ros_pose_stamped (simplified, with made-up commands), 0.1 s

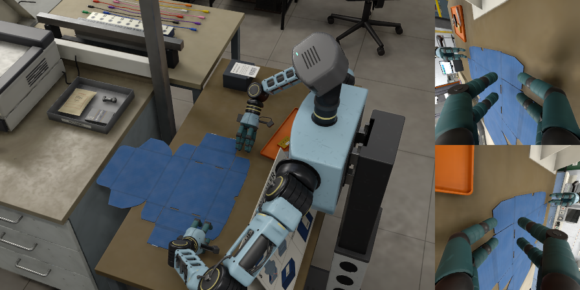R 379 -251 48, -2 79 -62, -3 61 79, 30, tips 18 -23 131, 19 23 131, -19 23 131, -19 -23 131. L 364 163 49, 3 -79 -62, -3 62 -79, 29, tips 18 23 131, 19 -23 131, -19 -23 131, -19 23 131. Base. Camera -106 1017 1491, 29 -62 -72, -92 -39 -4
right_pose: {position: {x: 0.3793, y: -0.2506, z: 0.0477}, orientation: {x: 0.017, y: -0.899, z: -0.438, w: 0.005}}
right_gripper: {position: 0.0298}
right_thumb: {thumb_x: 0.0185, thumb_y: -0.0228, thumb_z: 0.1307}
right_index: {index_x: 0.0186, index_y: 0.0232, index_z: 0.1313}
right_middle: {middle_x: -0.0186, middle_y: 0.0231, middle_z: 0.1309}
right_ring: {ring_x: -0.0186, ring_y: -0.0232, ring_z: 0.1312}
left_pose: {position: {x: 0.3637, y: 0.1625, z: 0.0487}, orientation: {x: -0.021, y: 0.899, z: -0.437, w: 0.009}}
left_gripper: {position: 0.0291}
left_thumb: {thumb_x: 0.0185, thumb_y: 0.0227, thumb_z: 0.1313}
left_index: {index_x: 0.0186, index_y: -0.0226, index_z: 0.1312}
left_middle: {middle_x: -0.0186, middle_y: -0.0226, middle_z: 0.1310}
left_ring: {ring_x: -0.0186, ring_y: 0.0226, ring_z: 0.1311}
base: {forward: 0.0000, left: 0.0000, turn_left: 0.000}

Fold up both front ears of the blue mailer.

right_pose: {position: {x: 0.3791, y: -0.2491, z: 0.0479}, orientation: {x: 0.015, y: -0.899, z: -0.439, w: 0.007}}
right_gripper: {position: 0.0303}
right_thumb: {thumb_x: 0.0185, thumb_y: -0.0226, thumb_z: 0.1312}
right_index: {index_x: 0.0186, index_y: 0.0236, index_z: 0.1312}
right_middle: {middle_x: -0.0186, middle_y: 0.0235, middle_z: 0.1312}
right_ring: {ring_x: -0.0186, ring_y: -0.0236, ring_z: 0.1311}
left_pose: {position: {x: 0.3638, y: 0.1627, z: 0.0488}, orientation: {x: -0.020, y: 0.899, z: -0.437, w: 0.010}}
left_thumb: {thumb_x: 0.0185, thumb_y: 0.0228, thumb_z: 0.1318}
left_index: {index_x: 0.0186, index_y: -0.0229, index_z: 0.1313}
left_middle: {middle_x: -0.0186, middle_y: -0.0234, middle_z: 0.1316}
left_ring: {ring_x: -0.0186, ring_y: 0.0233, ring_z: 0.1317}
